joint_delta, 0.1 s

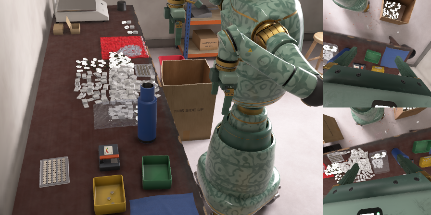R joints 132 4 -95 90 -93 107 -130, 409 52 385, 0 0 -100, 0 100 0, 110. L joints -19 83 53 126 156 -145 89, 336 433 315, 4 -1 -100, 2 100 -1, 110. Torso joints 269. Camera 715 1370 931, -16 -82 -55, -98 18 3

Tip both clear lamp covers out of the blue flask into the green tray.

R501500501501500500501500 L556452443531385606382500
